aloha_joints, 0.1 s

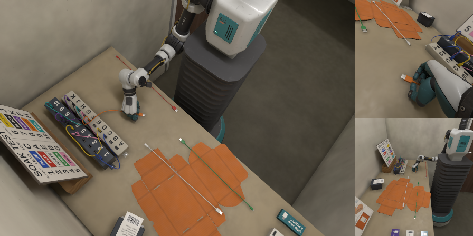R joints 0 8 97 37 -70 -27, 413 -176 815, -11 21 -97, 87 49 0, 3, tips 18 34 106, 18 60 107, 6 44 75, -10 40 66, -21 39 59. Torso joints 458. Base. Camera 798 222 2041, -38 -17 -91, -61 79 11
[0.008, 0.134, 1.689, 0.638, -1.222, -0.468, 0.03, 0.018, 0.034, 0.106, 0.018, 0.060, 0.107, 0.006, 0.044, 0.075, -0.010, 0.040, 0.066, -0.021, 0.039, 0.059, 0.458, 0.000, 0.000, 0.000]

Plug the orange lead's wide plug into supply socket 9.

[0.007, 0.134, 1.681, 0.637, -1.219, -0.472, 0.00, 0.018, 0.038, 0.107, 0.018, 0.056, 0.108, 0.007, 0.044, 0.074, -0.010, 0.040, 0.066, -0.021, 0.039, 0.059, 0.458, 0.000, 0.000, 0.000]
